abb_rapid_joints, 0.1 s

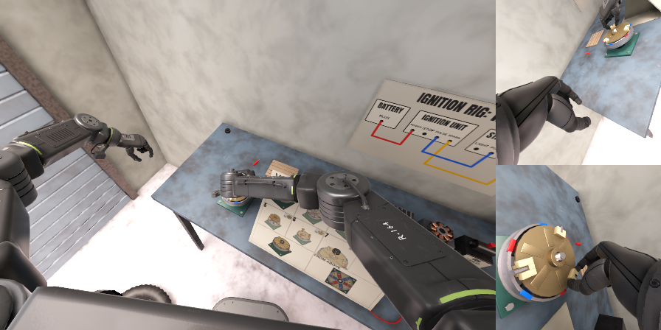R joints 63 -5 -107 63 27 -75 80, 532 59 93, 5 -33 -94, 99 11 2, 8, tips 13 24 104, 13 53 106, 5 38 53, -9 35 47, -19 36 43. L joints 70 57 -95 46 139 -56 -86, 560 453 179, 2 -1 -100, -60 80 -2, 16, tips 13 -19 104, 13 -59 106, 5 -36 62, -8 -34 56, -18 -33 50. Torso joints 926. Base. Camera 130 13 739, 62 7 -78, 12 -99 0
T_ROB_R: MoveAbsJ [63.1,-4.9,-107.4,63.3,26.9,-74.6,79.7], vmax, fine, tool0;
T_ROB_R: g_MoveTo 8.4;
T_ROB_R: Set_thumb [13.2,24.3,104.2];
T_ROB_R: Set_index [12.8,52.6,105.5];
T_ROB_R: Set_middle [5.3,37.9,52.8];
T_ROB_R: Set_ring [-8.8,35.3,47.4];
T_ROB_R: Set_little [-18.5,35.5,42.9];
T_ROB_L: MoveAbsJ [69.8,57.3,-94.7,46.3,139.4,-56.0,-86.4], vmax, fine, tool0;
T_ROB_L: g_MoveTo 16.3;
T_ROB_L: Set_thumb [12.9,-18.8,104.4];
T_ROB_L: Set_index [13.2,-59.3,105.6];
T_ROB_L: Set_middle [5.1,-36.2,62.0];
T_ROB_L: Set_ring [-8.1,-34.1,55.9];
T_ROB_L: Set_little [-17.7,-33.3,49.5];
Set_torso [925.8];
Set_base [0.0,0.0,0.0];

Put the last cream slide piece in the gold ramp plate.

T_ROB_R: MoveAbsJ [62.2,-4.5,-105.8,63.7,25.6,-75.2,78.8], vmax, fine, tool0;
T_ROB_R: g_MoveTo 9.4;
T_ROB_R: Set_thumb [13.2,22.8,104.2];
T_ROB_R: Set_index [12.8,53.6,105.5];
T_ROB_R: Set_ring [-9.0,35.5,47.4];
T_ROB_R: Set_little [-18.2,35.6,42.9];
T_ROB_L: MoveAbsJ [69.9,57.4,-94.7,46.5,139.3,-56.0,-86.3], vmax, fine, tool0;
T_ROB_L: g_MoveTo 16.5;
T_ROB_L: Set_thumb [13.0,-18.9,104.4];
T_ROB_L: Set_index [13.2,-58.9,105.6];
T_ROB_L: Set_middle [4.7,-36.5,61.9];
T_ROB_L: Set_little [-17.5,-33.3,49.6];
Set_base [0.1,-0.2,0.0];
